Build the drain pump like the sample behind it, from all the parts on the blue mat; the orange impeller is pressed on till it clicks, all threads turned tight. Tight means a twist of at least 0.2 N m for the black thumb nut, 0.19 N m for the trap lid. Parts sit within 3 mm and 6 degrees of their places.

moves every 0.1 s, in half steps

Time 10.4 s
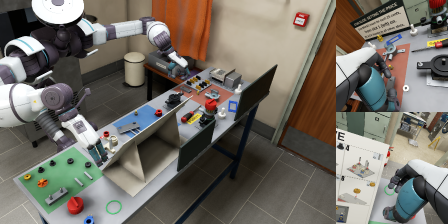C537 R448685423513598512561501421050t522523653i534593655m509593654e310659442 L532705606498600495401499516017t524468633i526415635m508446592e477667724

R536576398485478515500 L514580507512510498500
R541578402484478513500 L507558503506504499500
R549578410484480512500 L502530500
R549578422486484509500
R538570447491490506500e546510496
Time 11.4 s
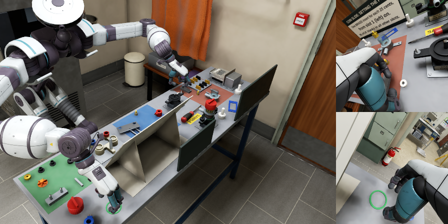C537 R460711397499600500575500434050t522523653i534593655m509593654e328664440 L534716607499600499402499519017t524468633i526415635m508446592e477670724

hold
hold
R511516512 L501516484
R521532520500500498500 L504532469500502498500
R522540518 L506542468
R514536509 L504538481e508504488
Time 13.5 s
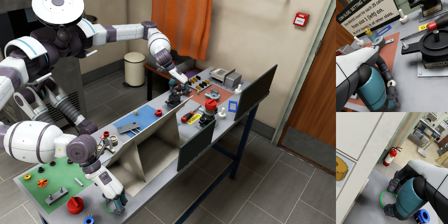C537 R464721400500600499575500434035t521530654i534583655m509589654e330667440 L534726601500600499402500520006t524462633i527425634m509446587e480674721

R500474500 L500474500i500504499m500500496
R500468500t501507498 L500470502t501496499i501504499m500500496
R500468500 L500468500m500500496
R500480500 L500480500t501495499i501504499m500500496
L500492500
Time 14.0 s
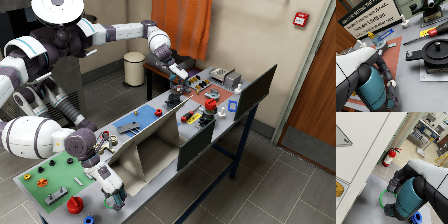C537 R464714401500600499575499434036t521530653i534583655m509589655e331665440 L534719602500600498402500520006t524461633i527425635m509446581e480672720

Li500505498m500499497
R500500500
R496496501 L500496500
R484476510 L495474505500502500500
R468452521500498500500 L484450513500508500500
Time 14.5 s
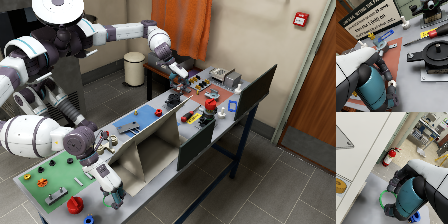C537 R462712402500600499575500434036t521530653i534583655m509589655e329665440 L534716602500600499402500521006t525461634i527426635m509445579e480672721

R447432542500496498500 L464430534502516500500e472470541
R433424561500496498500 L448422552502522500500e455466560
R434420577e432480508 L441422557500526502500e445474571
R445424587500498500500e444480508 L442432555500526502500e444480565
R460424594500498500500 L456448546500520502500
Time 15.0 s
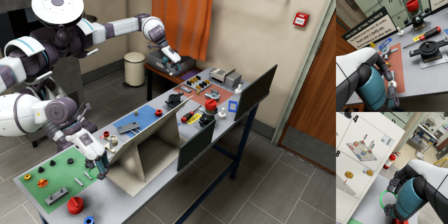C537 R447692420503600498577497436036t521530653i534583655m509589655e313660441 L520697615501600499409501541006t525462634i527426635m509445579e469665735

R472430600500500500500 L468464531500512502500
R485432605500500500500 L483482516500506502500
R498438609500500500500 L495494505
R513442612500498498500e534476497
R526448615e552468495 L502502500500500502500
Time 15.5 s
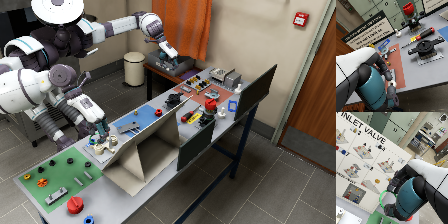C537 R445675448505600496577494437036t521530653i534583655m509589655e313656441 L517694618500600499410500544006t525462634i527426635m509445579e464663740

R536452615498496500500
R545458615498494500500
R550466614500490502500e592468499
R556470611502488502500e595462505
R563476607500486502500e600466508
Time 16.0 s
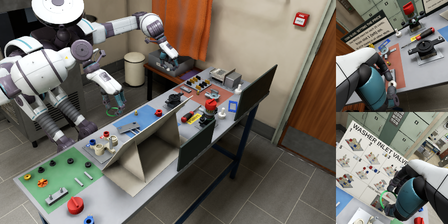C537 R458665478505600495582494443036t521530653i534583655m509589655e334648441 L517694618499600500410500544006t525462634i527426635m509445579e464663740

R567482606500486502500e602470511
R571488606502484502500e606476517
R573492603502482502500e607476525
R575500603502482502500e604480527
R578502600502482502500e603484532
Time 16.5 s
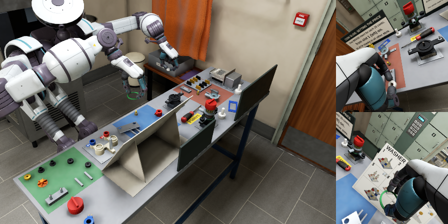C537 R477663506503600497590496456036t521530653i534583655m509589655e362641446 L517694618500600500410500544006t525462634i527426635m509445579e464663740

R580508600502482502500e602488536
R580516598502482502500e598494539
R580520598502482502500e599500545
R579524596502484500500e599502551
R579532594502486500500e593506552 L500500500
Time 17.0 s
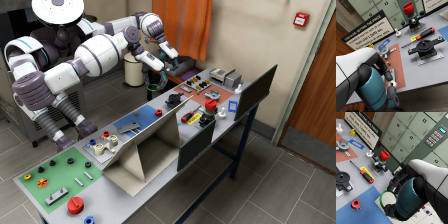C537 R497668532501600498595499470036t521530653i534583655m509589655e389639458 L517694618499600500410500544006t525462634i527426635m509445579e464663740

R579534594502488500500e587508553
R577542592502490500500e586514558
R574550591502492500500e582522558 Lt499495497m500499500
R569558588500492498500e578526561
R565564585500494498500e572530561
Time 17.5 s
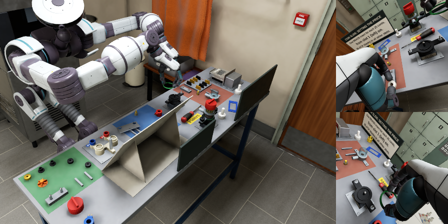C537 R515678554500600499597500478036t521530653i534583655m509589655e412642475 L517694618500600500410500544006t524461633i527426635m509444579e464663740

R557576578502494498500e561536557
R547576570502496498500
R531570549
R514556528
R504530509
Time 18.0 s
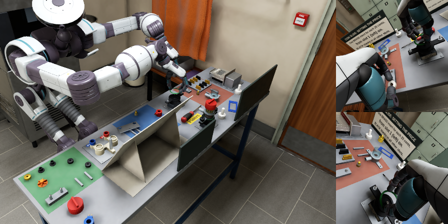C537 R526697570500600499598500481036t521530653i534583655m509589655e425651486 L517694618499600499410500544006t523461633i527426635m509444579e464664739

hold
R500500498
hold
hold
hold
R501502496498500500500
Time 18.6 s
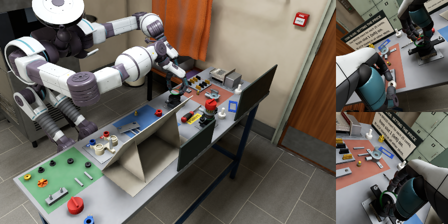C537 R526698570500600500598499481036t521530653i534583655m509589655e425652486 L517694618499600499410500544006t523461633i527426635m509444579e464664740

R501502494496500503500
R501506496
R500512500
R500516500
R500514500e500502500
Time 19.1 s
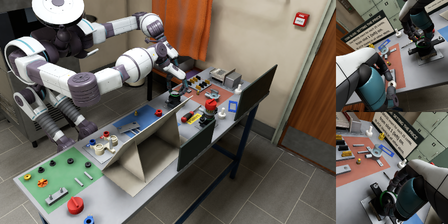C537 R526701569499600498598500481036t521530653i534583655m509589655e425653486 L517694618499600499410500544006t523461633i527426635m509444579e464664740

R500514500e500502500
R500514500e500502500 L500500500
R500518500 Lt501495498i501505498
R500516500
R500520500
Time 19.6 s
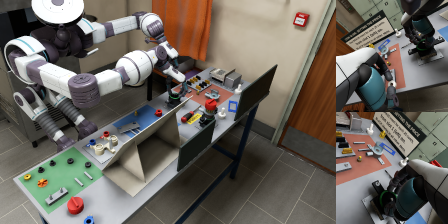C537 R526704569499600498598500481036t521530653i534583655m509589655e425654486 L517694618499600499410500544006t524462633i527426635m509444579e464663740

R500516498
R500512498
hold
R500508500
hold
Rt501507499
R500504500500500500500t501504499i500499499m500499499
